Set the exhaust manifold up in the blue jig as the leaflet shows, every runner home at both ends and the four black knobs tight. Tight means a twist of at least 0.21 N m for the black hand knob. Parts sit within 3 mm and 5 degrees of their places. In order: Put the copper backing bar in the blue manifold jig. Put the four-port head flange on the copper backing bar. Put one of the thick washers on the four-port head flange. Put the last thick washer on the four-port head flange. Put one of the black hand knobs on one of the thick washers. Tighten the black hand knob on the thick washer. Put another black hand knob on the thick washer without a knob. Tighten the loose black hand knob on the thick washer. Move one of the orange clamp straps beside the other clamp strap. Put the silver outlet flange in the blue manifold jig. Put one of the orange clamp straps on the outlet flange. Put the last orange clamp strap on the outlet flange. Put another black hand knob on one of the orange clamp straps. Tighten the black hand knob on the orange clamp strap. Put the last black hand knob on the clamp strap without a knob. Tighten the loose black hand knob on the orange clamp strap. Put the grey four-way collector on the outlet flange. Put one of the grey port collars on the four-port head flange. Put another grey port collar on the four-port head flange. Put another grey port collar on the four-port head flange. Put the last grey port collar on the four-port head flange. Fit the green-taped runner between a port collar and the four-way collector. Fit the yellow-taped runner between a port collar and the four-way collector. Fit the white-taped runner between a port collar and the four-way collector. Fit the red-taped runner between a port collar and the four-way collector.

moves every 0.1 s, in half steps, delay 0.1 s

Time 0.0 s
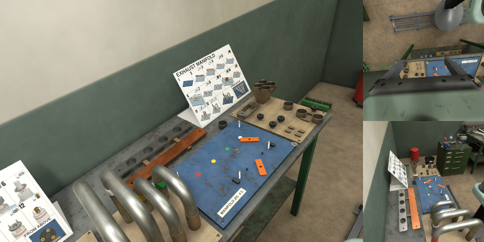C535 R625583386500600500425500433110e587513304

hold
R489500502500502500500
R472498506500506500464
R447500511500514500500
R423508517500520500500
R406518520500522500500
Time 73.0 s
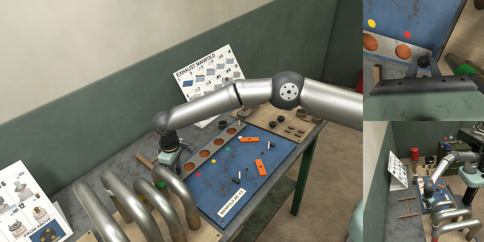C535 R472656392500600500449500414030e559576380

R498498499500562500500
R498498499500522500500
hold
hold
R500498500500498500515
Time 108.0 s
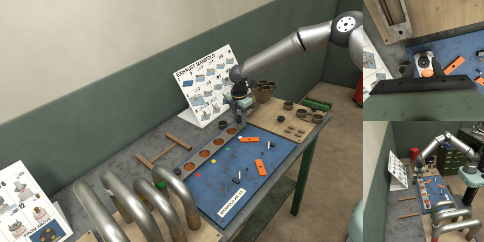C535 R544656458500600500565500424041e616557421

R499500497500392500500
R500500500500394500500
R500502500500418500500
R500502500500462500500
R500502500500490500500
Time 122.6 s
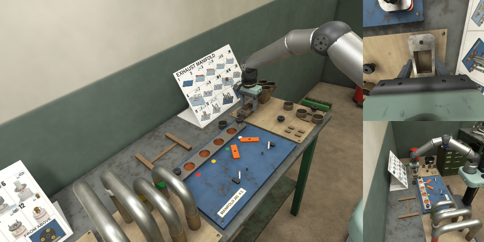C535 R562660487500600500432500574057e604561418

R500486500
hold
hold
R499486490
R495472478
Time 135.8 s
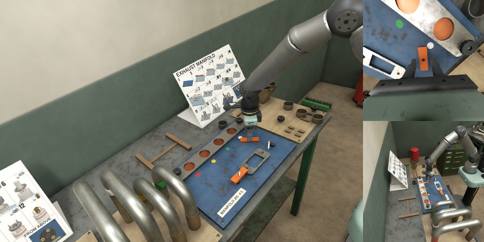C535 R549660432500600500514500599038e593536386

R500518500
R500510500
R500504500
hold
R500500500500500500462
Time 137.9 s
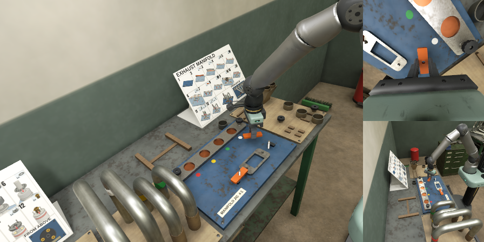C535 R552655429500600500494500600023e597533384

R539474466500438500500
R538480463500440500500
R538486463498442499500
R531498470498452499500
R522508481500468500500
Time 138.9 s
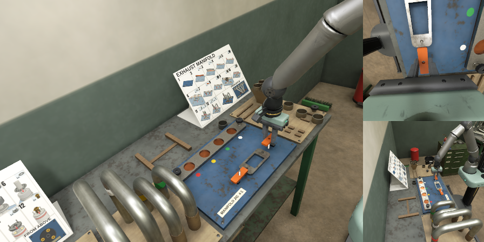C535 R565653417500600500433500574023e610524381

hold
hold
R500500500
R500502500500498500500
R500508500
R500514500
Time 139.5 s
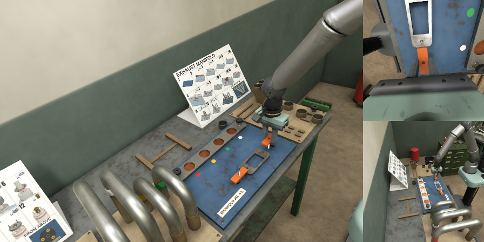C535 R565653417500600500432500573023e610525381

R500530500
R500540500
R500532500
R500516500
hold
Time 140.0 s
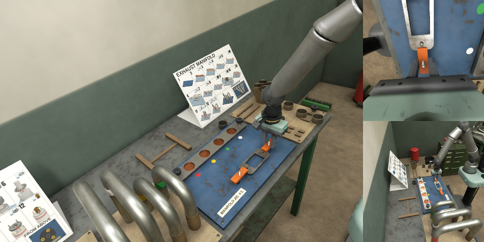C535 R565661418500600500432500573023e606528385

hold
R498500499500500500515
R498500499500500500511
hold
hold
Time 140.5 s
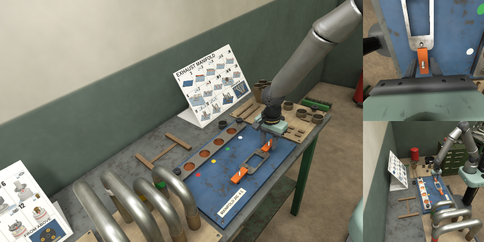C535 R565661417500600500432500573034e605528385

R502498501
R500484500
R502466501500498500500
R507454512500488500500
R516454527500474500511
R533464552500454500500
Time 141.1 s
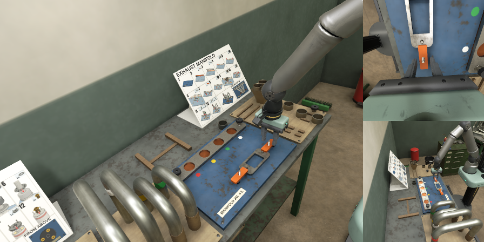C535 R565655419500600500429500570034e609525382

R548476574498434499500
R554488585498426499500
R555496588500424500500
R555504588500424500500
R556512586500424500500
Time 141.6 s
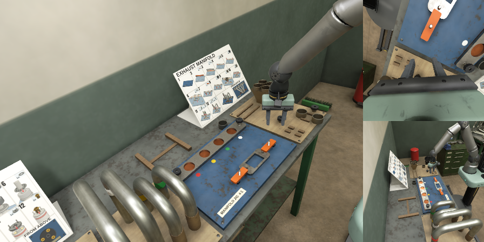C535 R578649438500600500402500518045e621526391

R550520580500428500500e546534558
R544526572500434500500
R531528548502454501500
R515524524502474501500
R506514509
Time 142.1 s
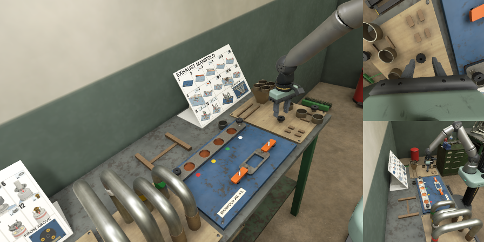C535 R590654458500600499409500458045e632535405

R502504504501498498500
R500500500
R498500499500500500500
R500502500
R501510498
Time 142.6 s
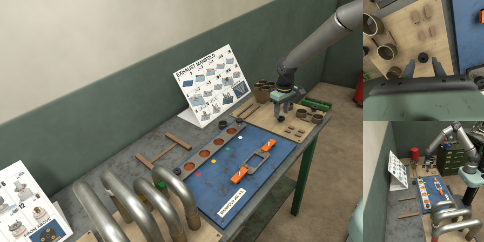C535 R591656459500600500412500453045e632536407

R501518498
R501520498
R500518500
R500516500
R500516500
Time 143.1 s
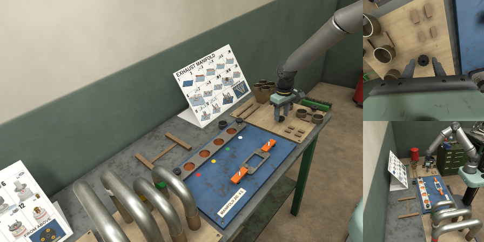C535 R591660459500600500412500453045e631538409

hold
hold
R500500500500500500460
R500500500500500500460
R500500500500500500469
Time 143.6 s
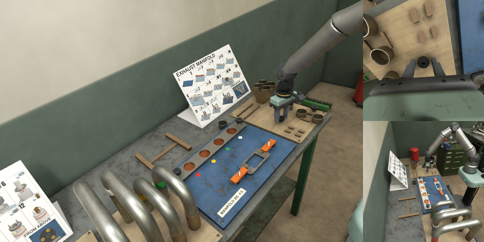C535 R591662459500600500411500453031e630539410

hold
R500498500
R500486500
R500476500
R500472500
R500474500
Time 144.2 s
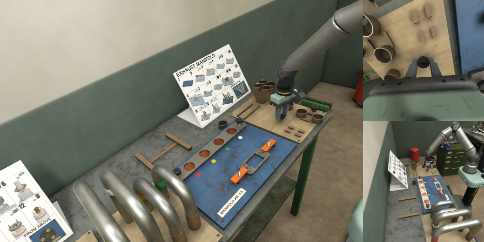C535 R591659459500600500411500454030e631537408

R500484500
hold
hold
hold
R492496490500488500500
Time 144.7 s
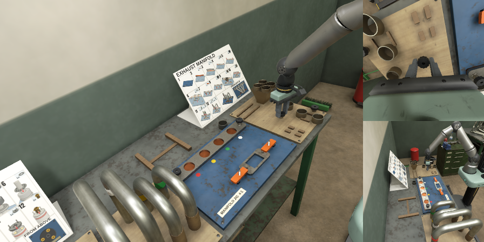C535 R591656459500600500411500453030e632536406

R481490478500472500500
R469484463500454500500
R459482449500438500500
R453482441500430500500
R449482439500426500500e503488488
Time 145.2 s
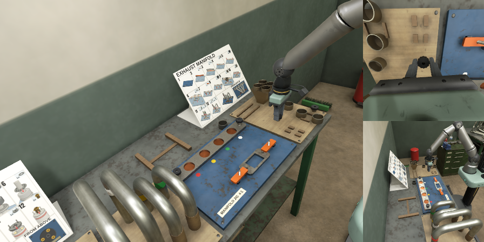C535 R584653449500600500437500422030e631533403

R449484439500424500500
R451486440499424502500
R449486439499426502500
R449488439500426500500
R448490437500424500500
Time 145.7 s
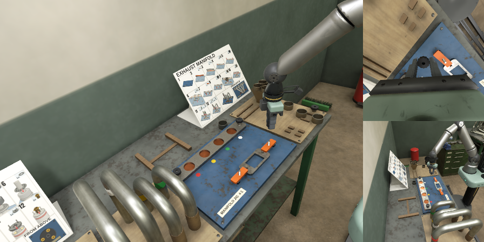C535 R570648433500600500505500400030e631531400

R448490437500424500500
R449490439500424500500
R449492439500426500500e485512512
R448494437500426500500
R448494437500424500500
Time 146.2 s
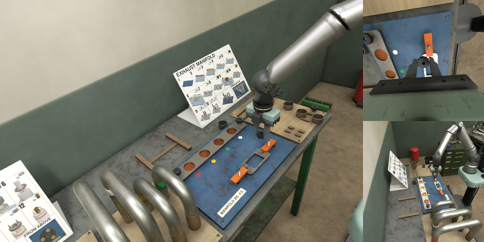C535 R555646415500600501570500429030e626532401

R448496437500424500500
R448496437499424502500
R449498436500424500500
R450502437500426500500
R448506437500426500500e456534519
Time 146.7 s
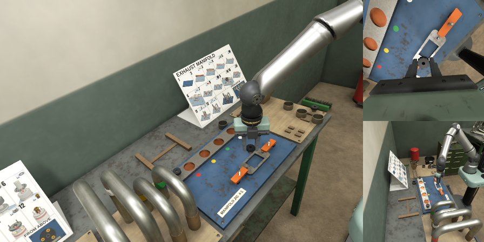C535 R540645398500600501600500495030e618537405

R450508441500428500500e455538518
R459510449499438502500
R468512460499452502500
R483514479502472501500
R492518490500490500500
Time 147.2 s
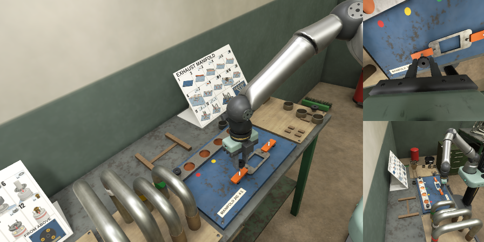C535 R529648384500600500587500550030e606546408

R498512499
R499504502500500500500
hold
hold
R502502501
R502504504
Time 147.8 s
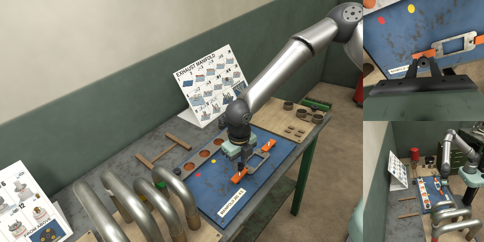C535 R529650384500600500585500552030e604547409

R501508503
R500512500
R500518500
R500520500
R500518500
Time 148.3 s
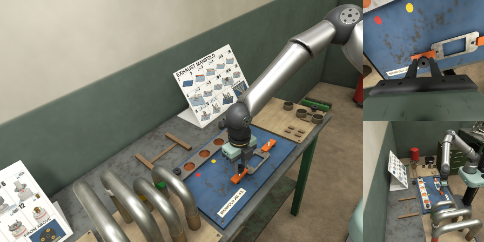C535 R529653384500600500585500552030e603549409

R500512500
hold
hold
R500502500498544499500
R500502500500590500500e490478475
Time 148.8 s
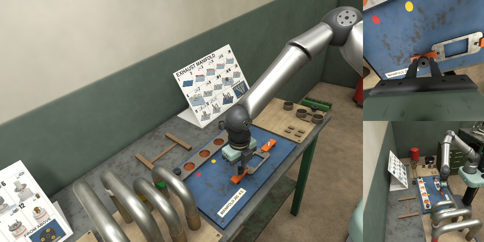C535 R529655384500600500588500548030e602550410

R500502500500606500500
R500502500500608500500
R500502500500608500500
R500502500498606499500
R500502500500606500500e487480465
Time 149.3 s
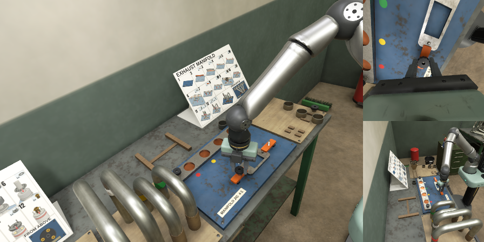C535 R529655384500600500587500451030e600542400

R500502500500608500500
R499502502498608499500
R499502502498606499500
R499502502500606500500
R499502502500608500500
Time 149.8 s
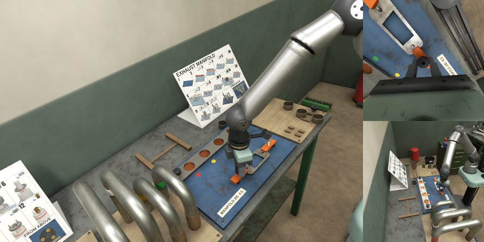C535 R529655384500600500504500400030e596536390

R499502502498608499500
R499502502498606499500e491492470
R501502503500606500500
R501502503500606500500
R501502503500606500500
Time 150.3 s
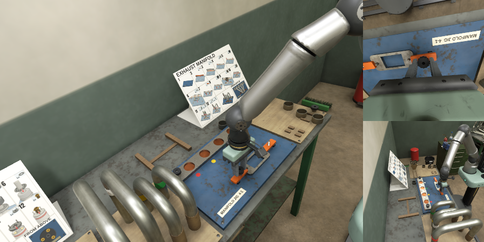C535 R529655384500600500417500445030e593533380

R501502503500608500500
R501502503500608500500e490496472
R501502503500606500500
R501502503500606500500
R502502501500606500500
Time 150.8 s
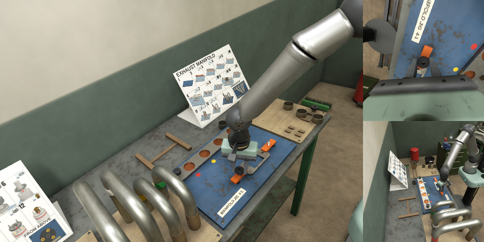C535 R529655384500600500410500543030e590531371

R502502501500606500500
R502502501500600500500
R502502501500562500500
R502500501501520498500
hold
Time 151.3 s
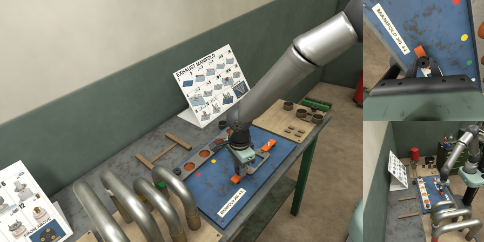C535 R529655384499600500466500594030e587531362

hold
R502502501500500500514
R502502501500500500511
R500500500501490498500
R500500500501452498500
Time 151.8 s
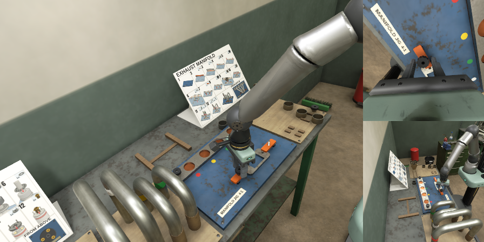C535 R529655385499600500466500594041e587531362

R500500500500414500500e512500534
R500500500500398500500
R500500500500394500500
R500500500500394500500
R499500502498394499500
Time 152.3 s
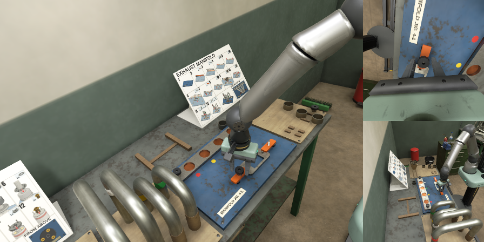C535 R529655384500600500407500536041e589531369

R500500500498394499500
R500500500500394500500
R500500500500394500500e513508539
R498500499500392500500
R499500502500394500500
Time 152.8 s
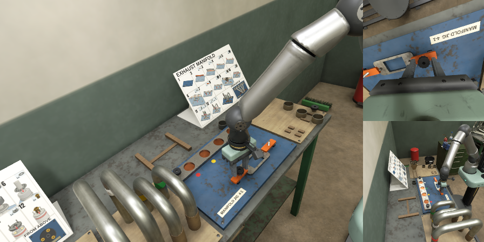C535 R529655385500600500420500439041e592533379

R498500499500394500500
R500500500500394500500
R500500500500394500500e513516542
R501500498500394500500
R500502500500392500500
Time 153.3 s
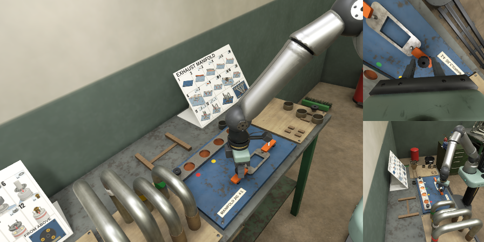C535 R529655384500600500510500401041e596536389

R501502498500394500500
R500500500500394500500
R500500500500394500500
R500500500500394500500e513528542
R501500498500394500500
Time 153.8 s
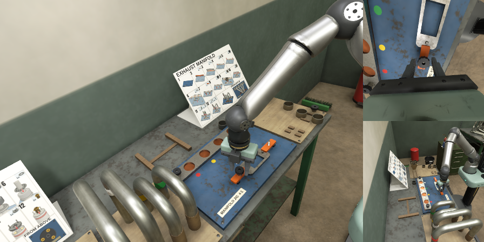C535 R529655384500600500591500458041e599541399

R500500500500394500500
R500500500500394500500
R502502501500402500500e510532535
R500502500500438500500
R500502500
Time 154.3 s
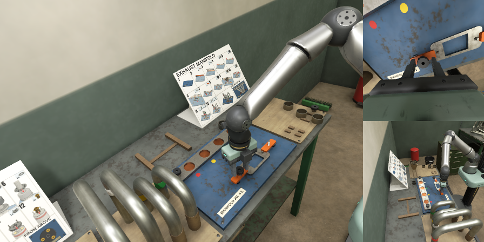C535 R529656384500600500587500549041e602550409

R500502500500498500500
hold
R500500500500500500460
R500500500500500500460
R500500500500500500467
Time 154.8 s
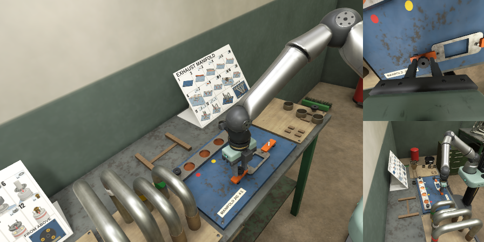C535 R529656384500600500585500553029e602551410

hold
R500500500500508500500
R500500500500546500500
R500500500500586500500
R500500500500604500500
